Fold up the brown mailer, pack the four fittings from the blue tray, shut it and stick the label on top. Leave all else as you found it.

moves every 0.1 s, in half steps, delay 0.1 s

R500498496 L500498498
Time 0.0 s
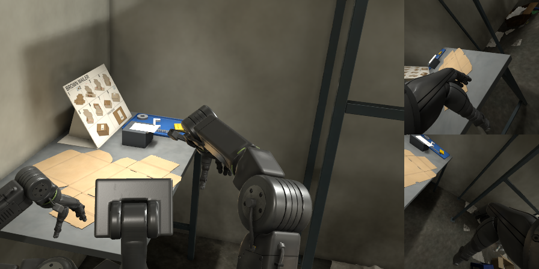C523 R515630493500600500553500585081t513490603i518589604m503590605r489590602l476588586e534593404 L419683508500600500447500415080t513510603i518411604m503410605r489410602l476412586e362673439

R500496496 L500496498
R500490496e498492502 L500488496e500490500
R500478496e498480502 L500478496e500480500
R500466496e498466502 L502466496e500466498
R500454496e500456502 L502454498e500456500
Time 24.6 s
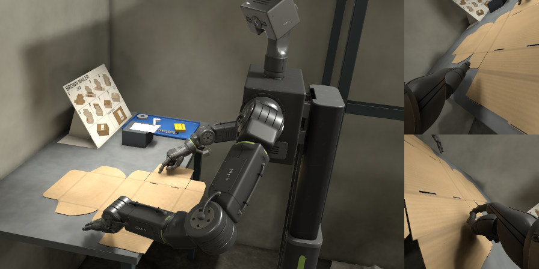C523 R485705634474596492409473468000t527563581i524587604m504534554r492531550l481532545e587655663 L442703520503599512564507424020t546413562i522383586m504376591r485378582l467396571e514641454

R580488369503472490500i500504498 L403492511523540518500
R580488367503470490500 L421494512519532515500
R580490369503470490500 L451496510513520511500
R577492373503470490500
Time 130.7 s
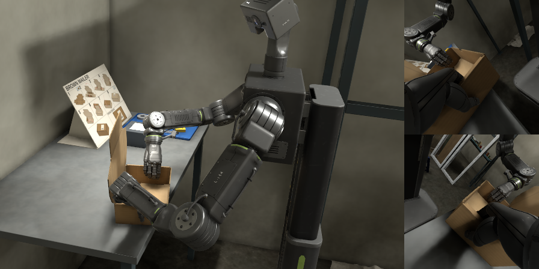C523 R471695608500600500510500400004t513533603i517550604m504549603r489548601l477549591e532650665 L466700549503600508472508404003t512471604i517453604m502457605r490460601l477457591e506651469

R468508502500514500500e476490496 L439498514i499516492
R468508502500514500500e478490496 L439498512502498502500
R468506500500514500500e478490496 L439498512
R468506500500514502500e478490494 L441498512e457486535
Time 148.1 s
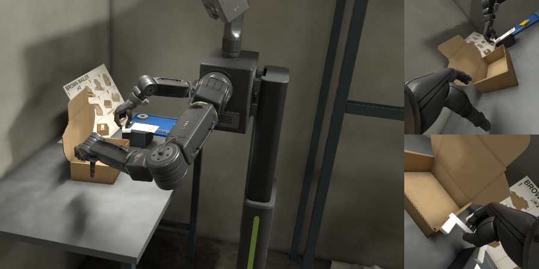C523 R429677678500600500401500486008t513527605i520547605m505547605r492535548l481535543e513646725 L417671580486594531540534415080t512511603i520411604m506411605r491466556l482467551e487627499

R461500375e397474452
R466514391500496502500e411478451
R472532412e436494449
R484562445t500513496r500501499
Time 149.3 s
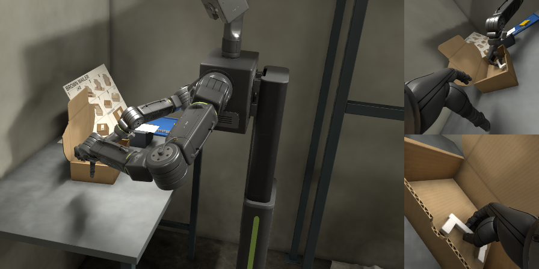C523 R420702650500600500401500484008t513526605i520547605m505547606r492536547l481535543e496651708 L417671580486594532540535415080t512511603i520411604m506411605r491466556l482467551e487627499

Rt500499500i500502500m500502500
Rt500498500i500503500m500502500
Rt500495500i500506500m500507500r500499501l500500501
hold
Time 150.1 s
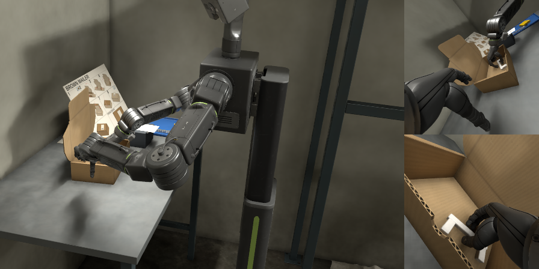C523 R420703650500600501401500484022t512520605i520555605m505555606r492534551l482534546e496652708 L417671580486594532540535415080t512511603i520411604m506411605r491466556l482467551e487627499

R502414500t500503500l500500501
R502380500t500503500r500500502l500500501
R505374508500498500500t500499500i500504500m500503500l500500501
R523400542500484500500t500496500i500505500m500505500r500500502l500500501
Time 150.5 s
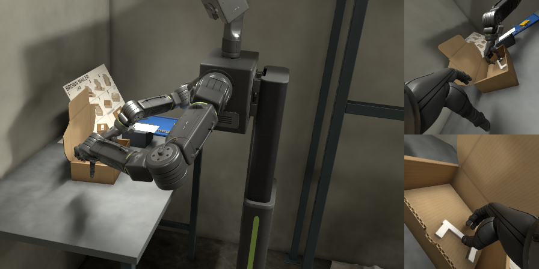C523 R420693650499600500401500484021t513522605i520555605m505556606r492534553l482533549e495649710 L417671580486594532540535415080t512511603i520411604m506411605r491466556l482467551e487627499

R542438581500468500500
R562472617500454498500r500500502
R572488638500448498500
R578496646498444500500
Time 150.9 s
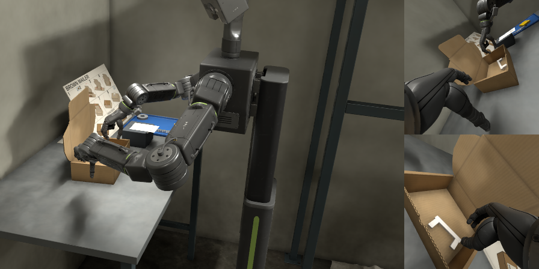C523 R425680660499600501404500470029t512519605i520560605m505560606r492534555l482533549e500641721 L417671580486594532540535415080t512511603i520411604m506411605r491466556l482467551e487627499

R579498648498442500500
R579498648498442500500
R577498650500442500500
R575496650500444500500
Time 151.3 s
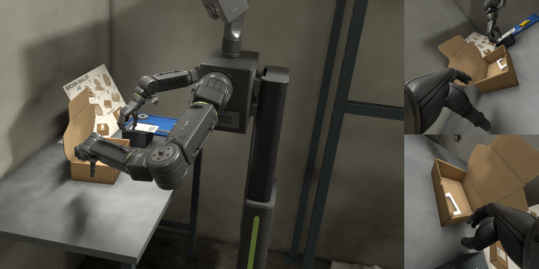C523 R437679684500600500419500441029t512518605i520560605m505560606r492534556l482533549e518628737 L417671580486594532540535415080t512511603i520411604m506411605r491466556l482467551e487627499

R575496650500444500500
R575494648498444500500
R578498646498442500500
R574514640498446500500
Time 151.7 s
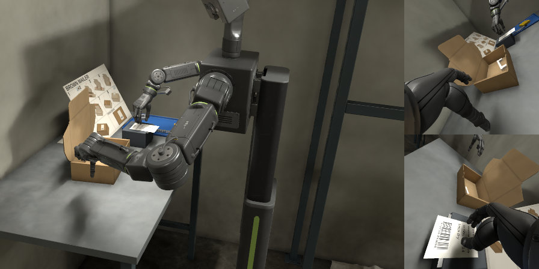C523 R449679708500600501442500419029t512518605i520560605m505560606r492534556l482533549e531618743 L417671580486594532540535415080t512511603i520411604m506411605r491466556l482467551e487627499

R569538629500448500500
R560572615500456500500
R553594598500462500500
R537578565502474500500
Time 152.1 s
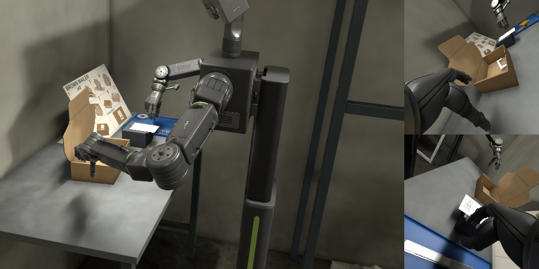C523 R461684729499600499468499405029t512518605i520560605m505560606r492534556l482533549e535617743 L417671580486594532540535415080t512511603i520411604m506411605r491466556l482467551e487627499

R522546534
hold
hold
hold
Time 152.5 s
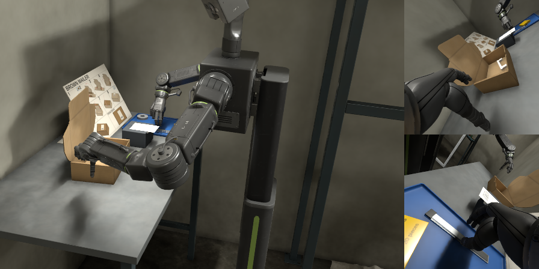C523 R465694738499600499479499402029t512518605i520560605m505560606r492534556l482533549e532621742 L417671580486594531540534415080t512511603i520411604m506411605r491466556l482467551e487627499

R502500500
Rt500499500i499502500m500500499
R502500500t500493501i498509501m499493496
Rt500483501i497519501m499479481
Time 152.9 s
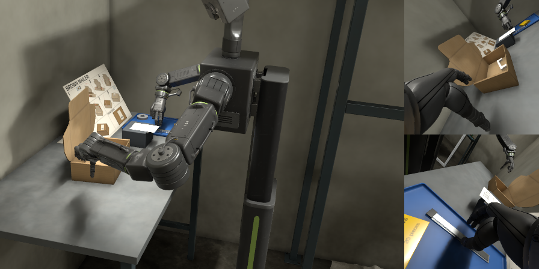C523 R465694738499600500479500402030t512518605i520561606m505560605r492534556l482533549e532621742 L417671580486594531540534415080t512511603i520411604m506411605r491466556l482467551e487627499

Rt500476499i496524499m500479468
Rt500478498i495519497m501487467
Ri495510497m501495479
hold
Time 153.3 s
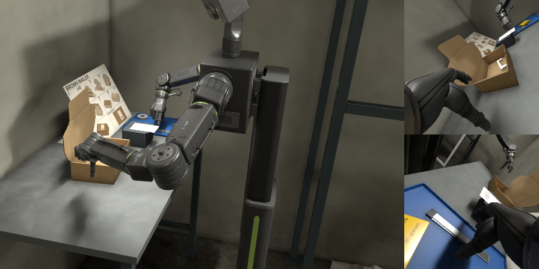C523 R465694738499600500479500402057t512493604i515587605m505538570r492534556l482533549e532621742 L417671580486594531540535415080t512511603i520411604m506411605r491466556l482467551e487627499

Rm500499495
Ri500501500
hold
Rm500500499
Rt500508501i500491501
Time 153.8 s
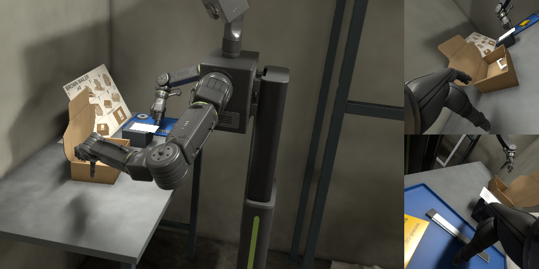C523 R465694738499600500479500402061t512490603i513590604m505536563r492534556l482533549e532621742 L417671580486594531540535415080t512511603i520411604m506411605r491466556l482467551e487627499

Rt501511498i500488497
Rt500514492i500489494
Rt500512487i500490488
Rt500510489i500489490
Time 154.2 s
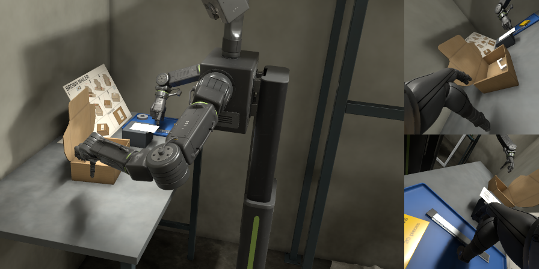C523 R465694738499600500479500402040t513504599i513576600m505536563r492534556l482533549e532621742 L417671580486594531540535415080t512511603i520411604m506411605r491466556l482467551e487627499

Rt501511493i501489493
Rt500507498i500497499
Rt500504499i500496499m500500499r500500499
Rt500502500i500496500m500500499
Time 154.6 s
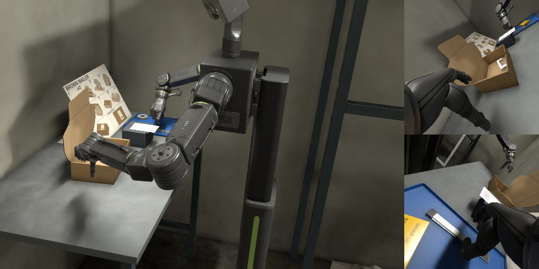C523 R465694738499600500479500402023t513515591i513565592m505536563r492534556l482533549e532621742 L417671580486594531540535415080t512511603i520411604m506411605r491466556l482467551e487627499

Rt501502500m500501500
Ri500498500m500500501
Rt500501500r500500501
Rt500501499i501496499m500500499r499500500
Rt500500499i500499500m500500499r500500501
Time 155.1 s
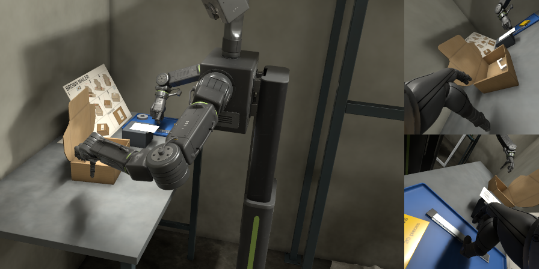C523 R465694738499600500479500402019t514517591i514561592m505537563r492534555l482533549e532621742 L417671580486594531540535415080t512511603i520411604m506411605r491466556l482467551e487627499

Rt500501500
Ri500502500m500500501
Ri500501500
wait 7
R502508498
R500530498
R500552498
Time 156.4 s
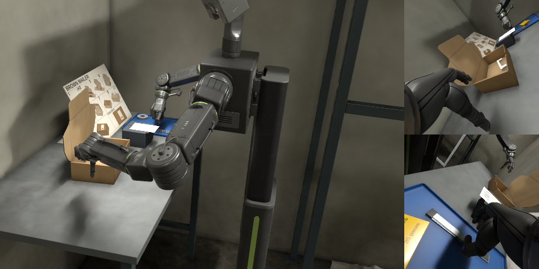C523 R465694738499600500479500402018t514519591i514560591m505537563r492534556l482533549e532622742 L417671580486594531540535415080t512511603i520411604m506411605r491466556l482467551e487627499

R500562498e475532488
R500558498e475528488
R500546498500500500500
R502534498
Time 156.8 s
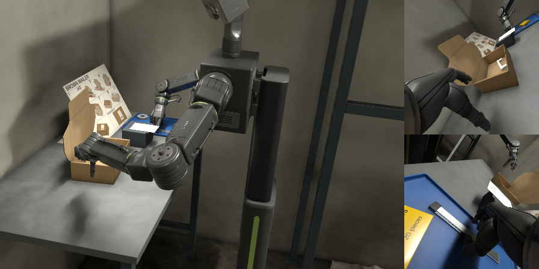C523 R465703738500600500479500402018t514519591i514560591m505537563r492534556l482533549e529626740 L417671580486594531540534415080t512511603i520411604m506411605r491466556l482467551e487627499

hold
hold
Rt501504500i501496501
Rt501505500i500496501
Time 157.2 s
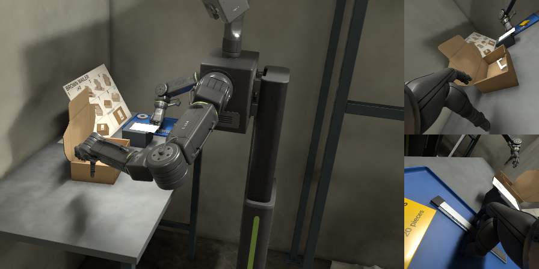C523 R465707737499600499479499402017t514519590i514560591m505537563r492534556l482533549e527628739 L417671580486594532540535415080t512511603i520411604m506411605r491466556l482467551e487627499

Ri500496501
Ri500496501
Ri500496501
Rt500502501i500496501
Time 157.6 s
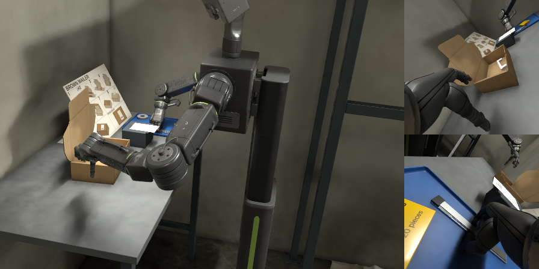C523 R464707737499600500479499402011t514523590i515555591m505537563r492534556l482533549e527628739 L417671580486594532540535415080t512511603i520411604m506411605r491466556l482467551e487627499

Rt500503501i500496501
Rt500502501i500500501
Rt500501499i500499499m500500499r500500499
Rt501504498i501496498m500500497r500500497l501500498
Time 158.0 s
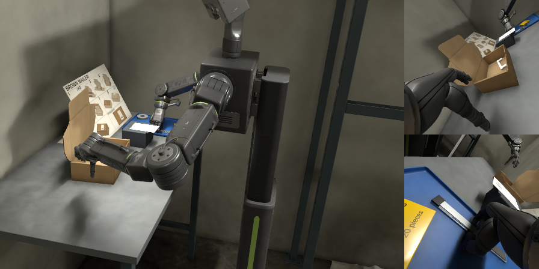C523 R465707737499600500479500402008t514524590i515552591m505537563r492534556l482533549e527628739 L417671580486594532540535415080t512511603i520411604m506411605r491466556l482467551e487627499

Rt501507497i501493497
Rm500500497
Rt501507498i501492498m500500497r500500498l500500498
Rr500500498
R502502500m500500497r500500498l500500498
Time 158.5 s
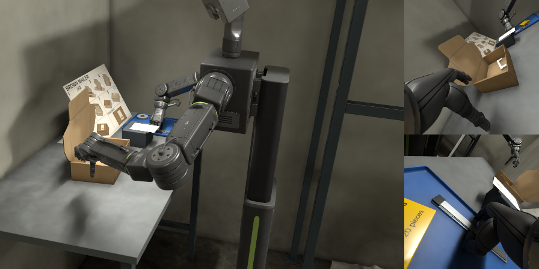C523 R465707737499600500479500402007t514525590i515552590m505537559r492534553l482533547e527628739 L417671580486594532540535415080t512511603i520411604m506411605r491466556l482467551e487627499

R502496500
R502490500m500500498r500500498l500501498
R502484502m500500498r500500498
R502478500t501509496i502491496m500500498r500500498l500501498
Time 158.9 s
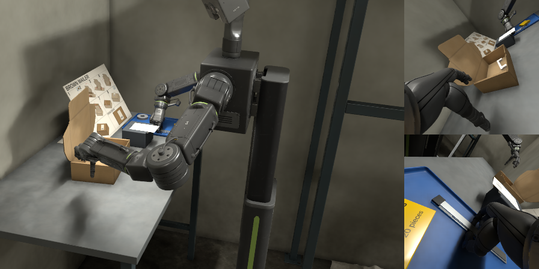C523 R465707737500600500479500402007t515525590i515551591m505537556r492534551l482534545e528628739 L417671580486594532540535415080t512511603i520411604m506411605r491466556l482467551e487627499

R502470500
R502460498m500501498r500501498l500501499
R502450498
R502450498
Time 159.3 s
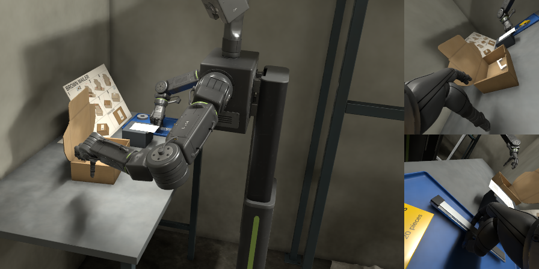C523 R465703738500600500479500402007t515525590i516551592m505537553r492534548l482535543e529626740 L417671580486594531540535415080t512511603i520411604m506411605r491466556l482467551e487627499

R502466498
Rr499501499
hold
hold
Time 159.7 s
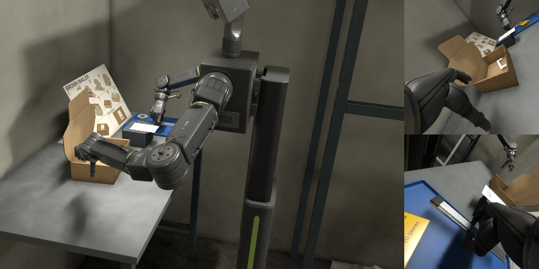C523 R465696737500600500479500402007t515525590i516551592m505538552r492535547l482535543e531622741 L417671580486594531540535415080t512511603i520411604m506411605r491466556l482467551e487627499

R494458496500506502500
R487418491498512502500
R477390484498518504500
R472394476496522504500
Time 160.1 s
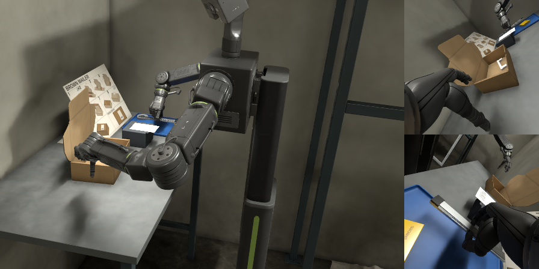C523 R463689737499600499475499403007t515525590i516551592m505538552r491535547l482535543e532620742 L417671580486594531540534415080t512511603i520411604m506411605r491466556l482467551e487627499

R457418463493534508500
R444446450491548509500
R430472437491560511500
R425486428491564513500
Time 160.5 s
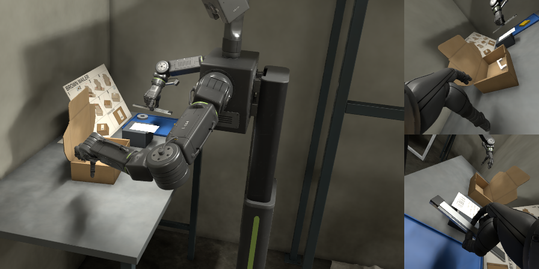C523 R455676731495600497456495410007t515525590i516551592m505538552r491535547l482535543e536614744 L417671580486594531540535415080t512511603i520411604m506411605r491466556l482467551e487627499

R423494424489566513500
R421494422489566515500
R421496422489566515500e474514496
R421494422491566515500
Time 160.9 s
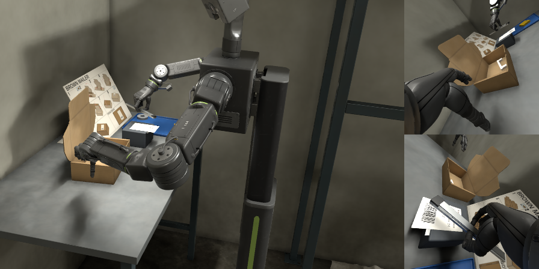C523 R442675719487599496427487433007t515525590i516551592m505538552r491535547l482535543e535615743 L417671580486594531540534415080t512511603i520411604m506411605r491466556l482467551e487627499

R422494420489564515500
R424494414489562515500
R431494403491554515500
R439496395493546514500
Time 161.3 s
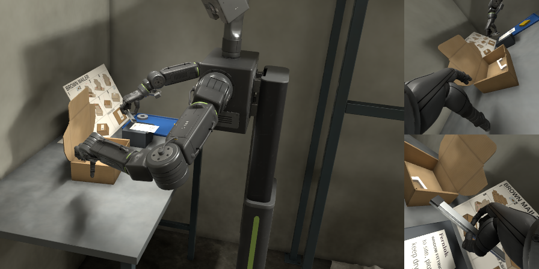C523 R429675706479598496409479464007t515525590i516551592m505538552r491535547l482535543e529620742 L417671580486594531540534415080t512511603i520411604m506411605r491466556l482467551e487627499

R450496384495534512500
R459498377495526508500
R465500369498520506500
R470502367498518504500
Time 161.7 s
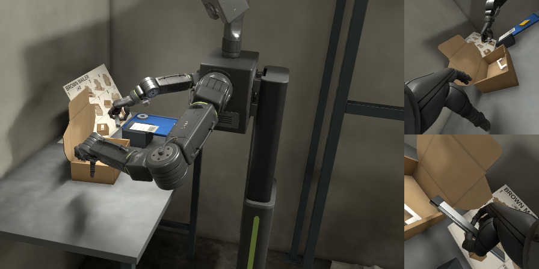C523 R420675687473596498405473483007t515525590i516551592m505538552r491535547l482535543e519633735 L417671580486594531540534415080t512511603i520411604m506411605r491466556l482467551e487627499

R472502366498518504500e422574412
R472500366498518504500e423566404
R472500366498518504500e423558396
R472502368498516504500e428552388
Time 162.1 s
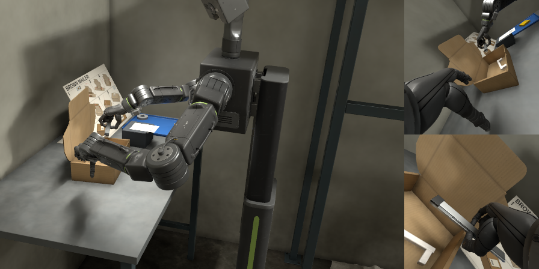C523 R415675665472596500404472493007t515525590i516551592m505538552r491535547l482535543e507646721 L417671580486594531540534415080t512511603i520411604m506411605r491466556l482467551e487627499

R473506372498516504500e434544387
R475514382498516504500e444536390
R482536410498512498500
R488562443499506492500
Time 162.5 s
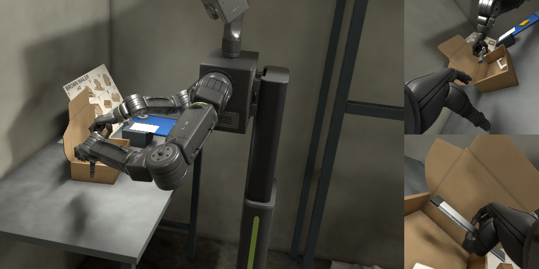C523 R410677644470595501405470503007t515525590i516551592m505538552r491535547l482535543e495654703 L417671580486594532540535415080t512511603i520411604m506411605r491466556l482467551e487627499

R496588474499502484500
R499604492499500482500
R500608500499500480500
R500600502499500482500e498508478
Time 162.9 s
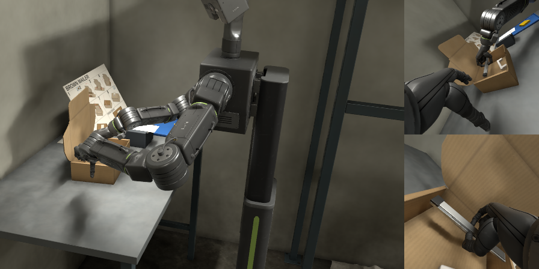C523 R409692639478598501402478504007t515525590i516551592m505538552r491535547l482535543e493658694 L417671580486594532540535415080t512511603i520411604m506411605r491466556l482467551e487627499

R502570502499500486500
Rt501509497i501491495r500501500
hold
hold
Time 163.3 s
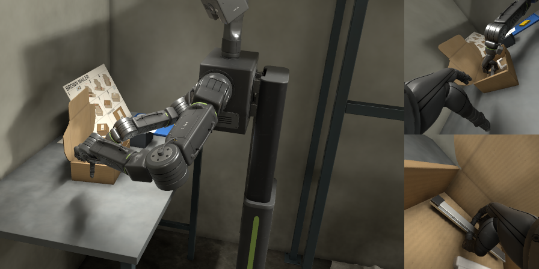C523 R409703639486599501401486504007t515525591i516551592m505538552r491536547l482535543e493659691 L417671580486594532540535415080t512511603i520411604m506411605r491466556l482467551e487627499

hold
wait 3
R502496502
hold
hold
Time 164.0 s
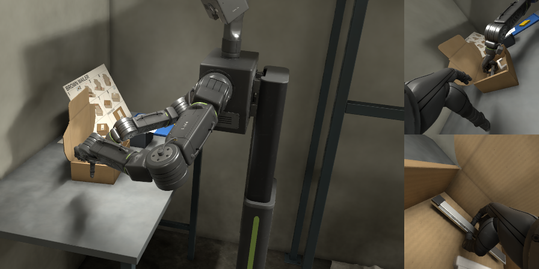C523 R409703639486599501401486504007t515525591i515551592m505538552r491536547l482535543e493659691 L417671580486594532540535415080t512511603i520411604m506411605r491466556l482467551e487627499

R504512502
R504526502t501507497i501493496
R504526500t500502499i500498499
Rt500499500i500501500
